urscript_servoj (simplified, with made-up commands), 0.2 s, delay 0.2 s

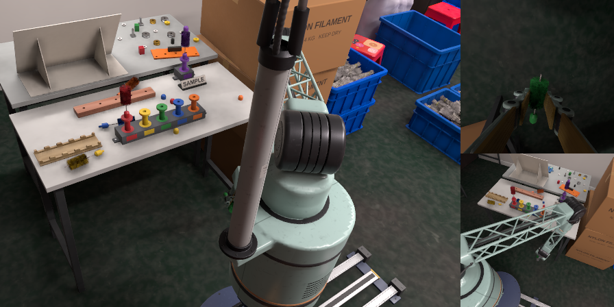R joints 36 94 107 153 32 11, 535 -265 377, 25 11 -96, 35 91 20, 33. Torso joints 217. Base. Camera -435 635 1858, 56 -49 -67, -57 -81 11
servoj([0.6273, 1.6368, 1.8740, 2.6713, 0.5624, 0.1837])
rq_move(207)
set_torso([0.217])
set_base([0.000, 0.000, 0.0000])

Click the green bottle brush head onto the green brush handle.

servoj([0.6487, 1.4961, 1.9954, 2.3502, 0.5257, 0.7344])
rq_move(214)
set_base([0.000, 0.000, -0.0002])
